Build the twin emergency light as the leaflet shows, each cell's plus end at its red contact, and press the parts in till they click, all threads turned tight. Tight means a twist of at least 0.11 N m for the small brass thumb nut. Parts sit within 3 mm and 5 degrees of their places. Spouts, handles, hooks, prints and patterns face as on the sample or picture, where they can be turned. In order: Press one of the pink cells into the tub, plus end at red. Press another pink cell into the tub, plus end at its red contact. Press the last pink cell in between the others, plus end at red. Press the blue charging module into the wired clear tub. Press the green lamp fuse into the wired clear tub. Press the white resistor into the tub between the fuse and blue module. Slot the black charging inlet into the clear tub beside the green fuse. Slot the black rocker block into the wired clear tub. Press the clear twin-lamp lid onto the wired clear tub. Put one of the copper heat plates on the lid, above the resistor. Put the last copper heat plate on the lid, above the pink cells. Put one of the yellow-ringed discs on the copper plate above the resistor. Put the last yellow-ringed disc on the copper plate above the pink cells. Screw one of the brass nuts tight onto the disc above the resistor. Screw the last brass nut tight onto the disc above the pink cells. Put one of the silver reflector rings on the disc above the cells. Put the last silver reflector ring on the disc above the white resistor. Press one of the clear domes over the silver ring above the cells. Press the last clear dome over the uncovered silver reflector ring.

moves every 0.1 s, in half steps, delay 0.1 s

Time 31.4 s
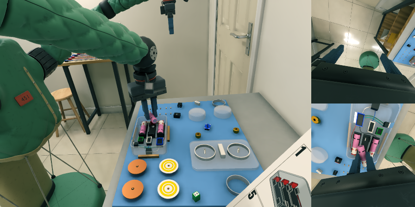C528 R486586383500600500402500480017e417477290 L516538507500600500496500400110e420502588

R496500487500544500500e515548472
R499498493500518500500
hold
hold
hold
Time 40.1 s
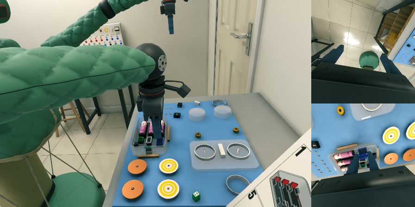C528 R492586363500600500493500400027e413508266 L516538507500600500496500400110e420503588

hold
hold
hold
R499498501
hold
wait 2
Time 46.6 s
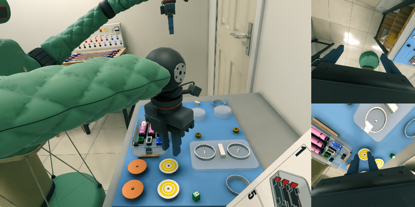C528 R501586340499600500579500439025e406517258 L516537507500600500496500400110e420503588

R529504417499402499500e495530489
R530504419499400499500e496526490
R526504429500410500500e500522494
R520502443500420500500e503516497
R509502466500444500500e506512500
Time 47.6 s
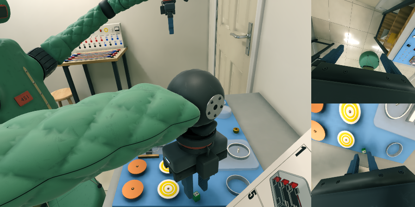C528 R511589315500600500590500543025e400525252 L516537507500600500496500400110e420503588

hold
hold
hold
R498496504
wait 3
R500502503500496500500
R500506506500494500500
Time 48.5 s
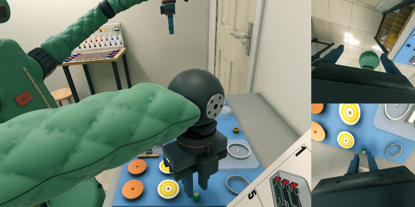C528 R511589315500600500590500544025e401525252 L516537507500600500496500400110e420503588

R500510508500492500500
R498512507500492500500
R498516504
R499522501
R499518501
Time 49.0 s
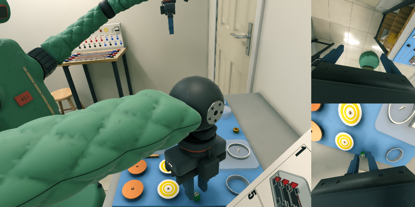C528 R511593317500600500588500548025e402526253 L516538507500600500496500400110e420503588

R499508501500500500475
R499500501
hold
hold
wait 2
R494478506500508500500
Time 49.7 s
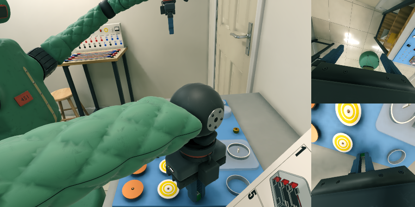C528 R511595317500600500588500548012e402528253 L516537507500600500496500400110e420503588

R488458514500520500500
R475442538501550499500e507474510
R460438560500578500500e507464513
R448454576500592500500e512468516
R445480582500592500500e515476516
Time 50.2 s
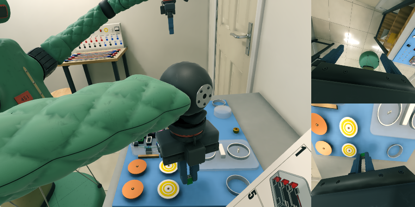C528 R506584325500600500600500510012e401521254 L516537507500600500496500400110e420502588

R445496585500594500500e519478517
R445498585500594500500e521476519
R445498585500592500500e525478520
R443500585501592501500e526478522
R444500583501592501500e528472526
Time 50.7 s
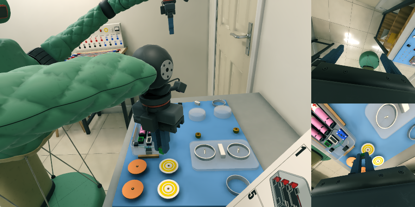C528 R492584346500600499575499434012e404515257 L516538507500600500496500400110e420502588

R444500583500594500500e530470529
R447502581500594500500e533470532
R456502567501584499500e529472530
R466502549500570500500e525476526
R479500528501546501500
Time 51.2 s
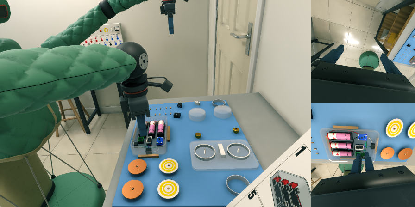C528 R479585366501600500507500400012e408507263 L516538507500600500496500400110e420503588

hold
R497498500
hold
hold
hold
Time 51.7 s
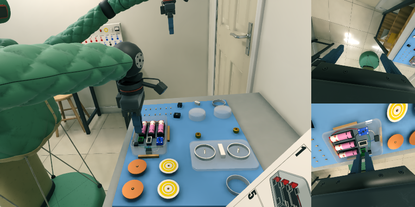C528 R477585368500600500493500400012e409506264 L516538507500600500496500400110e420503588

hold
R499498499
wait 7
R499498499
R499506499
R499514499
R497520500
R497522500
R497518500
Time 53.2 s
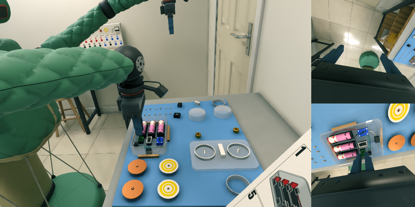C528 R478588368500600500493500400012e410508264 L516538507500600500496500400110e420503588

R499512499
R499508499
R499506499
R497506500
R497508500
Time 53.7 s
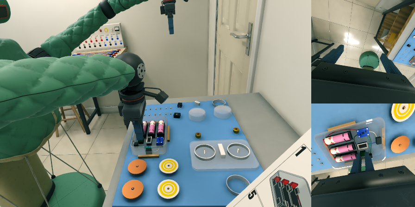C528 R478592368500600500493500400012e410510264 L516538507500600500496500400110e420503588

R497510500
R497514500
R499514499
hold
hold
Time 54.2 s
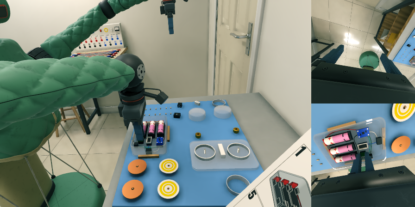C528 R478592368500600500493500400012e411510264 L516538507500600500496500400110e420503588

R497506500
R497498500500500500510e507496507
R497496500500500500506
hold
hold
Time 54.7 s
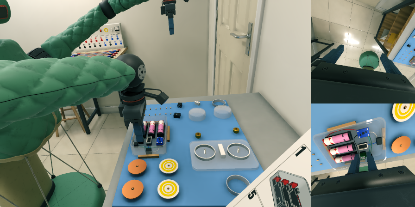C528 R478592368499600500493500400020e411509264 L516538507500600500496500400110e420503588

R496492498
R499478499
R500464500500502500504
R501464501
R507474507500506500500
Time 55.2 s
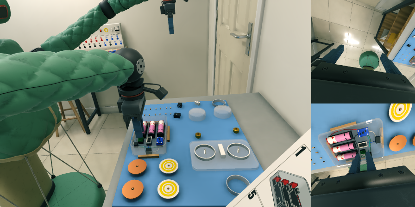C528 R478587368500600500492500400022e409507264 L516538507500600500496500400110e420503588

R528486529500516500500
R554494554500530500500e568474563
R581498577500538500500e594470590
R597498593499542499500e605474608
R602500599499542499500e604484616
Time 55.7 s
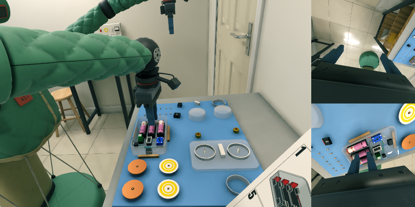C528 R491585380499600500471500404022e420502275 L516538507500600500496500400110e420502588

R605502602501544499500e601492622
R605502599501544499500
R602502596500544497500
R602504596500544497500
R595504592501542499500
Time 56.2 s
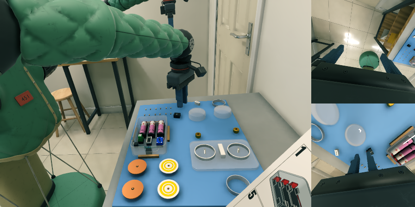C528 R520587408499600499434499425022e446499310 L516538507500600500496500400110e420502588

R574502573501536499500
R547500544500526497500
R524500519500516497500
R507502504
R500502497
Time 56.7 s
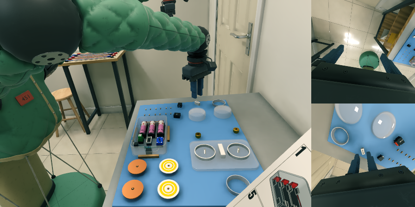C528 R532588420500600499420499440022e453500324 L516538507500600500496500400110e420502588

hold
hold
hold
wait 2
R497496497
R496496496
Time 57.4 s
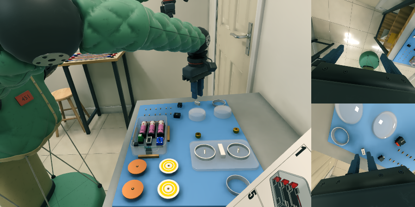C528 R532589420500600500420500440022e454501324 L516538507500600500496500400110e420502588

hold
hold
hold
R497512497e511514512
R499526496500498500500e514522512
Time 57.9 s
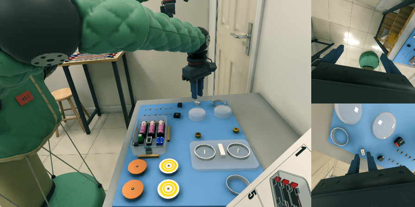C528 R531589419500600500420500440022e454501324 L516538507500600500496500400110e420502588

R497534497e515528510
R497530497e515528510
R497518497e512522510
R497506497500500500478e511518509
R499500499e510514510
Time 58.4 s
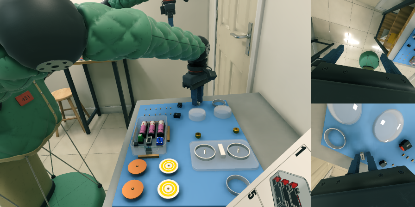C528 R531596419500600500421500439022e455503324 L516538507500600500496500400110e420502588

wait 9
R497498500
hold
hold
R494480494501490499500
R485458484501476499500
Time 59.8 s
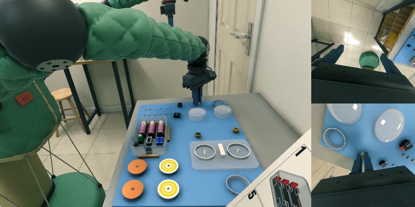C528 R531596419500600499421500439009e454503324 L516538507500600500496500400110e420502588

R464440459500442500500
R441440435501408501500
R422458414501388501500e456516398
R412480401500382500500e449526391
R409496401499382501500e446534394
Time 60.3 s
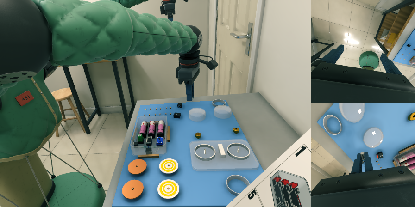C528 R519584405500600500479500402009e443503301 L516537507500600500496500400110e420502588

R409500401499382501500e442542395
R408502400499380501500e434544395
R408504400501380501500e428546398
R409504401500382503500e426550405
R415504410499386501500e427544417
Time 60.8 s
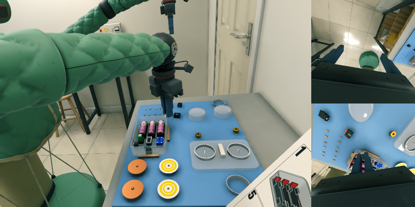C528 R498585382501600500567500426009e428510278 L516538507500600500496500400110e420503588

R434506430499404501500
R455502452500424500500
R477500475499456501500
hold
R500498500500496500500
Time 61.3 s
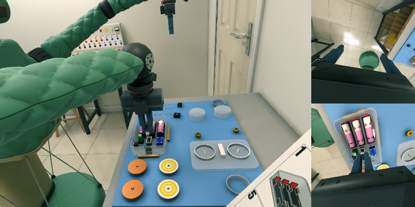C528 R484586366500600500600500491009e413519262 L516538507500600500496500400110e420503588

hold
hold
R497496500
hold
hold
R499496501
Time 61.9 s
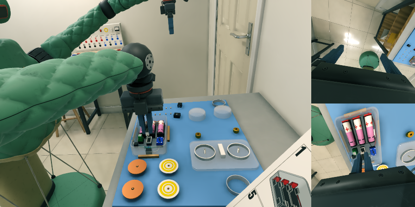C528 R484586366500600500600500493009e413519262 L516538507500600500496500400110e420503588

hold
hold
R497498500
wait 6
R499506501
R499514501
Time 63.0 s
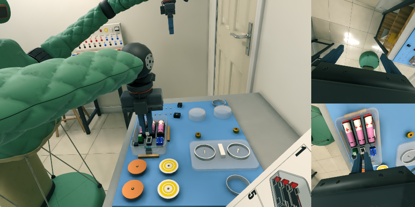C528 R484586366500600500600500493009e413519262 L516538507500600500496500400110e420503588

R499522501
R497522500
R497518500e513506507
R499512499e510504505
R499508499500500500500e510500507
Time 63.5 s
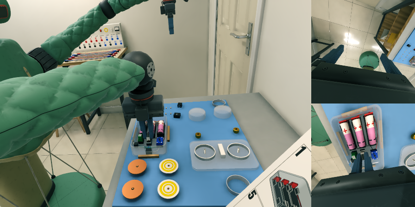C528 R484591366500600500600500493009e414521262 L516538507500600500496500400110e420503588

R497508500e511506506
R499506501
R497506500
R497510500
R497514500
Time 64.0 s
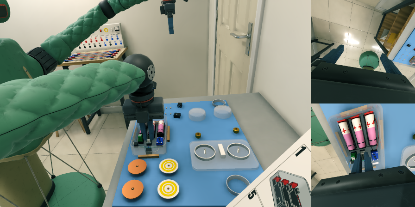C528 R484593366500600500600500493009e414521262 L516537507500600500496500400110e420502588

R497516500
hold
hold
R499506501
R499498501500500500510
R499496501500500500506
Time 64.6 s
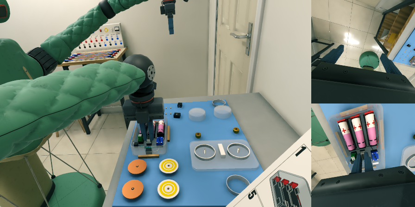C528 R484593366500600500600500493009e414521262 L516538507500600500496500400110e420502588

hold
hold
R497492500
R496476498
R499460499500500500517
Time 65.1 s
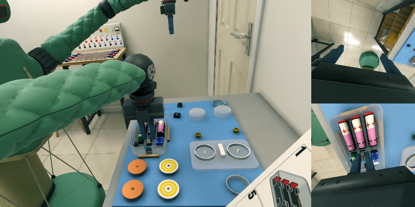C528 R484591367500600500600500493015e414520262 L516538507500600500496500400110e420502588

R500452503500498500500
R504454510500490500500e512482516
R520470536500468500500e539484535
R538486566500444500500e569490558
R554498600500426500500e600498585
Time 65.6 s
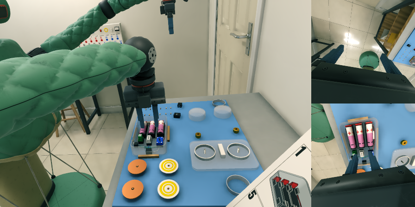C528 R488583374500600500599500514032e420516268 L516537507500600500496500400110e420503588

R566502619500420500500e610500602
R572506628500418500500e614508615
R570510626500418500500e604514616
R569514622501416499500e597522617
R566516616501418499500e589528617
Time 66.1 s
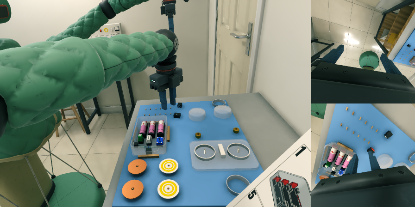C528 R506585405499600499565501576032e445517295 L516538507500600500496500400110e420502588

R551512589501432499500e564530588
R532508557501450499500e542524562
R513506526501472499500
R504504507
R499502499
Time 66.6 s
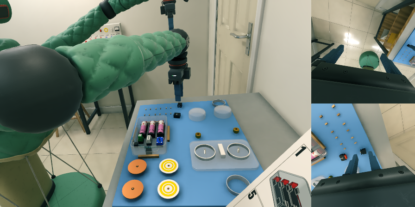C528 R514588419499600500532501595032e453520308 L516538507500600500496500400110e420502588

hold
hold
hold
hold
hold
R497496494
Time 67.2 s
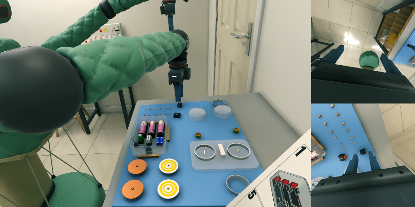C528 R514589419500600500532500595032e454520308 L516538507500600500496500400110e420502588

R497498494
hold
hold
hold
R497514497
R497530497
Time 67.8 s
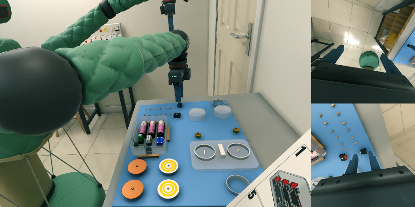C528 R514589419500600500532500595032e454520308 L516538507500600500496500400110e420502588

R497538497
R497530497
R496518498
R497508500500500500468
hold
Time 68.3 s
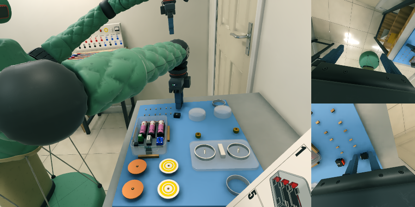C528 R513597418499600500532500595032e454524307 L516538507500600500496500400110e420502588

hold
R499498496
hold
hold
hold
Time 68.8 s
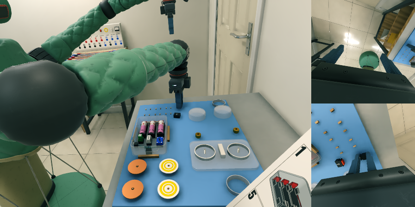C528 R513597418499600500532501595019e454525307 L516538507500600500496500400110e420502588

hold
hold
R497498500
hold
R499500501
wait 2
R499500499501500499500
R496488496501502499500
R492470491500508497500
R480450473500522497500
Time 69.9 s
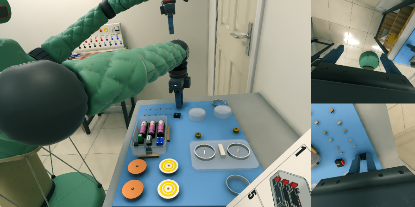C528 R513597418500600500532500595019e454524307 L516538507500600500496500400110e420502588

R459436445499542496500e464462457
R441444418497556494500e448460436
R428466403494562494500e440470425
R425490398493564496500e438486423
R422496395493566496500e436492423
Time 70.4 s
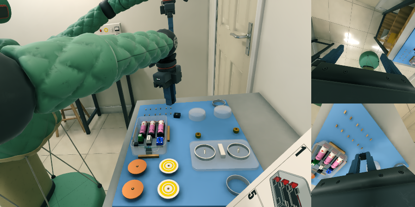C528 R501585401504600496568500573019e439514289 L516537507500600500496500400110e420502588

R421500393490566495500e431492425
R422500395490564495500e433496432
R421502393490566498500e430502432
R421504396492566500500e430510434
R434504413492558500500e442512448
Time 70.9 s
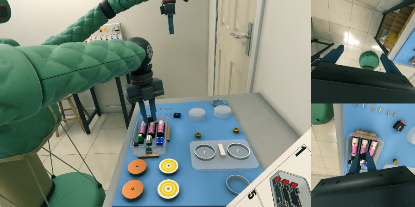C528 R482586374503599487597500524019e420513269 L516537507500600500496500400110e420503588

R449504435494548500500e459510465
R471500464496532501500
R486498485497516500500
R497498497
R500496500500500500500
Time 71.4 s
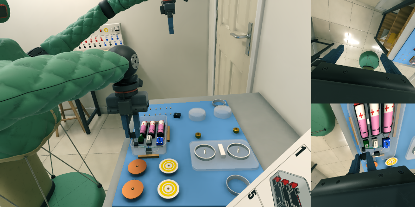C528 R473587363499598483600500493019e412514263 L516538507500600500496500400110e420502588

hold
R497498500
hold
hold
hold
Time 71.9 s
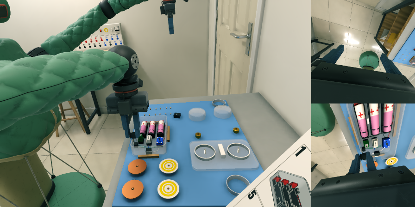C528 R473587363499598483600500493019e412514263 L516538507500600500496500400110e420502588

hold
hold
R499500499
R500502500
R499504501
R499504501
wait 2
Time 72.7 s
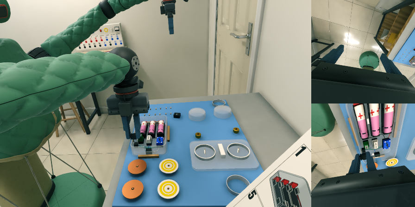C528 R473588363498598483600500493019e413515263 L516538507500600500496500400110e420502588

hold
R496498501
R497498503504500499500
R499498501510500499500
R500500500521500499500
R499500499530500497500
